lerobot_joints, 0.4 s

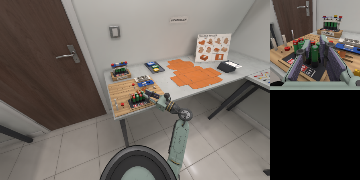R joints 99 23 -68 124 -75 76 -49, 653 -40 80, 55 83 0, 83 -55 0, 22. Torso joints 590. Base. Head 4 44. Camera 238 6 517, 72 5 -70, 7 -100 0
{"j1.pos": 99.1, "j2.pos": 22.7, "j3.pos": -67.8, "j4.pos": 124.1, "j5.pos": -74.9, "j6.pos": 75.6, "j7.pos": -48.9, "grip.pos": 18, "t1.pos": 590.3, "forward.pos": 0.0, "left.pos": 0.0, "turn_left.pos": 0.0, "pan.pos": 4.3, "tilt.pos": 44.1}

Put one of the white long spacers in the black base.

{"j1.pos": 90.4, "j2.pos": 40.3, "j3.pos": -62.0, "j4.pos": 130.0, "j5.pos": -74.9, "j6.pos": 73.0, "j7.pos": -35.9, "grip.pos": 18, "t1.pos": 590.3, "forward.pos": 0.0, "left.pos": 0.1, "turn_left.pos": 0.0, "pan.pos": 4.1, "tilt.pos": 44.1}
